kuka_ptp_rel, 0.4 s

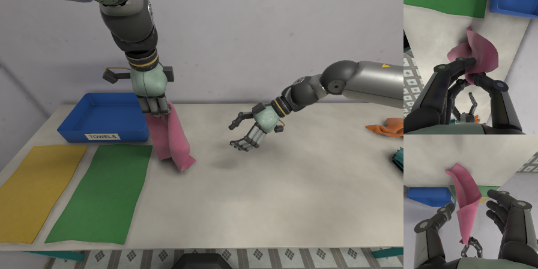R joints 112 57 -116 111 -39 34 -29, 504 -117 247, -5 71 -70, -99 -11 -4, 61, tips 0 -40 145, 23 39 147, 0 39 147, -23 39 147. L joints 142 27 -115 114 -71 29 -5, 499 115 370, 22 0 -98, 98 1 22, 0, tips 0 3 142, 23 1 142, 0 -15 148, -23 0 143. Torso joints 739. Base. Head 0 48. Camera 133 -1 664, 67 0 -74, 0 -100 0

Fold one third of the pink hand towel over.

R: PTP_REL {A1 -3.52, A2 1.87, A3 1.95, A4 -1.54, A5 5.04, A6 1.82, A7 2.92}
R: GRIP(61.8)
L: PTP_REL {A1 1.54, A2 -2.61, A3 -0.23, A4 -6.16, A5 -1.40, A6 2.46, A7 -3.94}
L: GRIP(0.0)
SET_torso({t1 1.5})
